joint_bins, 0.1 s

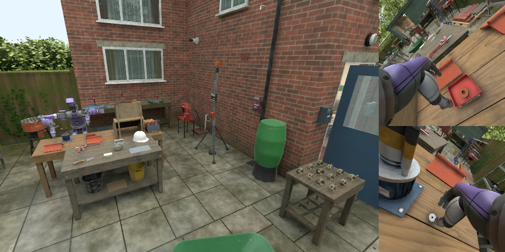R joints 130 80 -112 125 50 -54 59, 486 -300 836, 0 0 -100, 100 0 0, 33, tips 15 23 124, 24 70 125, 7 71 125, -10 40 66. L joints 139 66 -89 127 69 -84 60, 495 231 1004, 3 9 -100, -100 -1 -3, 49, tips 15 -3 124, 15 -90 125, 6 -44 74, -10 -40 66. Torso joints 335. Base. Camera 4045 544 2097, -85 40 -34, 42 91 1

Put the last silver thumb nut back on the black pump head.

126 128 127 127 126 130 129 87 128 128 128 128 128 128 128 128 128 128 128 128 128 128 128 128 128 128 128 131 128 128 128 128 128 128 128 128 128 128 128 128 128 128 128 128
